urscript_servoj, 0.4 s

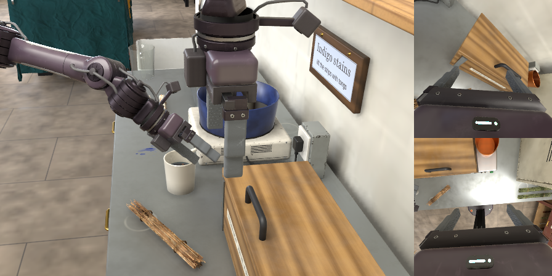R joints 142 15 -126 88 -75 50 153, 502 -97 487, 0 0 -100, 0 -100 0, 110. L joints -3 70 -15 120 -28 -29 122, 533 284 239, 74 -17 -65, 26 -82 51, 110. Torso joints 932. Camera 408 -570 749, 14 87 -47, 99 -15 1
servoj([2.4813, 0.2613, -2.1994, 1.5352, -1.3030, 0.8756, 2.6779]) # right
rq_move(0) # right
servoj([-0.0562, 1.2242, -0.2531, 2.0951, -0.4937, -0.5143, 2.1285]) # left
rq_move(0) # left
set_torso([0.932])

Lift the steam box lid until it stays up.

servoj([2.4825, 0.2592, -2.1994, 1.5330, -1.3044, 0.8781, 2.6767]) # right
servoj([0.0054, 0.9056, -0.2777, 2.0785, -0.3256, -0.7976, 2.0638]) # left
set_torso([0.931])
